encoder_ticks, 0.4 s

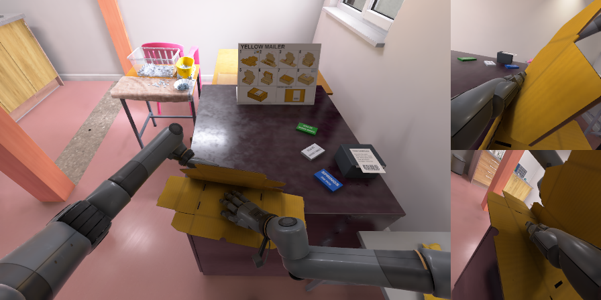R joints 28 60 -83 120 -17 -36 78, 414 -54 830, 16 12 -98, 78 59 20, 29, tips 58 103 74, 33 143 96, 6 154 100, -22 144 97. L joints 41 22 -31 61 103 -92 -35, 499 38 894, -71 -27 -65, -26 96 -12, 28, tips 58 -103 74, 33 -143 97, 6 -153 102, -22 -144 98. Torso joints 720. Base. Head 0 46. Camera 129 0 1476, 70 0 -72, 0 -100 0
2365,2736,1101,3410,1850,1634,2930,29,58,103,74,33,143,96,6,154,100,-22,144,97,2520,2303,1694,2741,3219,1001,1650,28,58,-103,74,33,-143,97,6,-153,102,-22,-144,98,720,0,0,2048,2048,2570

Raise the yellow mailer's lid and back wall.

2382,2735,1087,3409,1885,1628,2917,14,57,103,74,33,143,96,6,146,109,-22,143,98,2631,2258,1736,2495,3195,1031,1497,28,59,-103,74,33,-143,96,6,-153,102,-22,-144,98,720,0,0,2048,2048,2570
